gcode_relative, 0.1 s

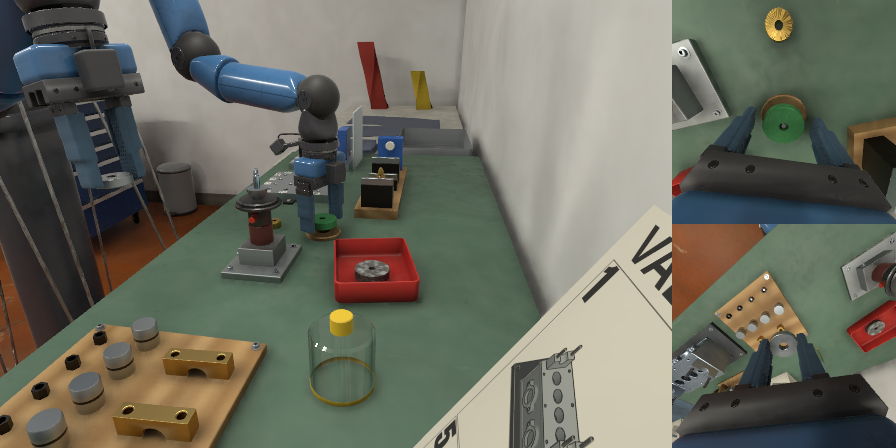R 351 -333 221, 15 -6 -99, 40 92 0, 36. L 490 26 33, 0 0 -100, 42 91 0, 76. Camera 672 -726 340, -19 91 -38, 98 19 -2

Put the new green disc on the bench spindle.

T1 G91 G1 X0.0 Y0.0 Z0.0 A0.0 B0.0 C0.0 S26.0
T2 G91 G1 X-0.4 Y0.3 Z-0.4 A0.0 B0.0 C0.0 S42.5
